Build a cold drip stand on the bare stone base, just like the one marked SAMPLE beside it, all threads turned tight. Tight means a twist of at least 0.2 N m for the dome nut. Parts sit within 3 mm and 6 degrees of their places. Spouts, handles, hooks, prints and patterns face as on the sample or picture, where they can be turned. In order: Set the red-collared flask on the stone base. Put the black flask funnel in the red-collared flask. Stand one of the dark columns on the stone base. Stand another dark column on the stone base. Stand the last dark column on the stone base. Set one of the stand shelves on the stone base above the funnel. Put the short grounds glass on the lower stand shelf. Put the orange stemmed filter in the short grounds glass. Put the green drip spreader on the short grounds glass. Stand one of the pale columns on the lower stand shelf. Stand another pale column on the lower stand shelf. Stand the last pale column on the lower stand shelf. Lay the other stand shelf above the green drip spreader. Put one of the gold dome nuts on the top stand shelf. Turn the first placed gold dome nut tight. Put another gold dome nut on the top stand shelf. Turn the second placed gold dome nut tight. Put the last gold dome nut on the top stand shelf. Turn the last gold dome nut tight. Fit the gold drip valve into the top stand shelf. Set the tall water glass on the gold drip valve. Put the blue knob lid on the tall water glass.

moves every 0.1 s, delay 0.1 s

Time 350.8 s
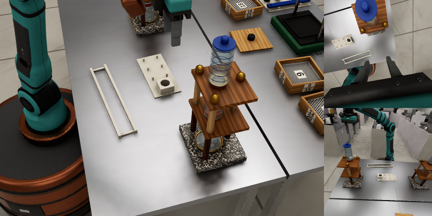C548 R504630420500600500527500404046

hold
hold
hold
hold
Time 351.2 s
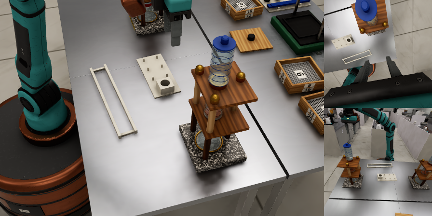C548 R504630420500600500527500404046

done
